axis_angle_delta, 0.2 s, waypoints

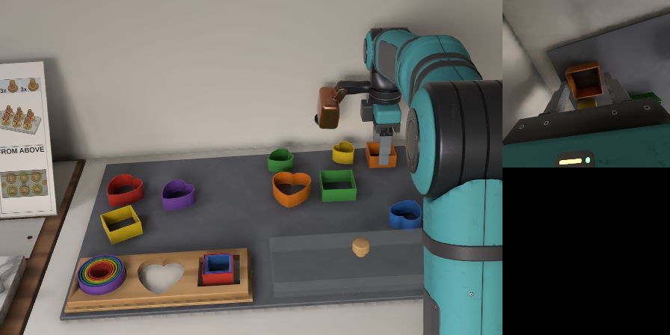R 839 -163 36, 0 0 -100, -99 17 0, 64. Camera -168 233 734, 82 -10 -57, -16 -99 -6

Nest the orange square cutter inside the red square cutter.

position: 0.1 0.0 0.1; gripper: 4.4
